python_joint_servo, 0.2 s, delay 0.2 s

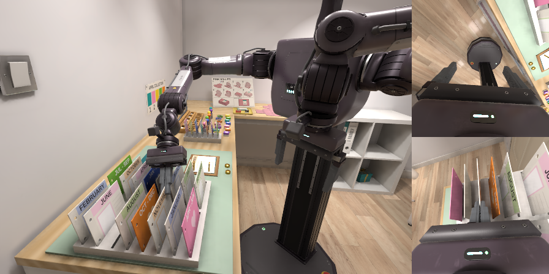R joints 87 47 -109 91 -24 6 -85, 614 -97 114, 41 59 -70, 69 -70 -19, 1. L joints 122 45 -115 117 -76 28 159, 398 162 222, -15 -10 -98, -1 -99 10, 110. Torso joints 718. Base. Camera 839 348 465, -59 -72 -36, -78 63 3
right.servo_j([1.511, 0.826, -1.899, 1.597, -0.410, 0.104, -1.486])
right.gripper.move(0.001)
left.servo_j([2.122, 0.785, -2.011, 2.044, -1.320, 0.496, 2.776])
left.gripper.move(0.110)
torso.move(0.718)
base.move(0.000, 0.000, 0.000)

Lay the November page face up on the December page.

right.servo_j([1.674, 0.871, -1.864, 1.637, -0.552, 0.182, -1.417])
right.gripper.move(0.000)
